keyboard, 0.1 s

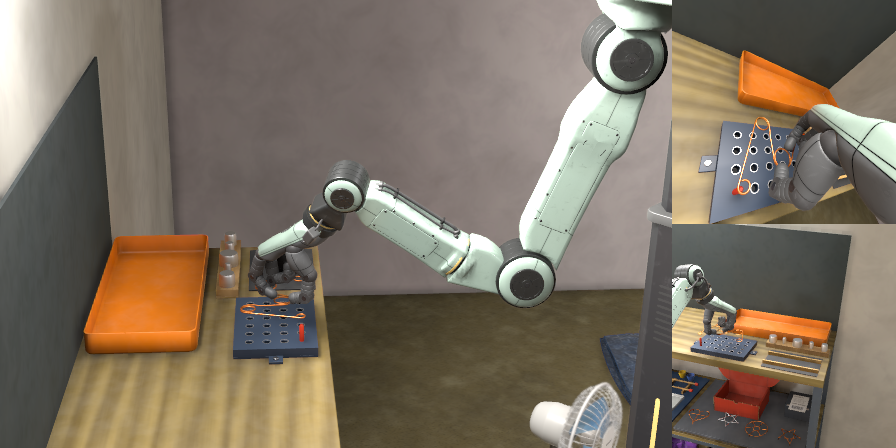R -90 850 1759, 3 100 -2, -86 4 51, 13, tips 23 34 129, 23 79 130, 8 53 77, -13 50 69. Base. Camera 915, 0 37 93, 100 0 0

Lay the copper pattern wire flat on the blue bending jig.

> f5 w1 x13
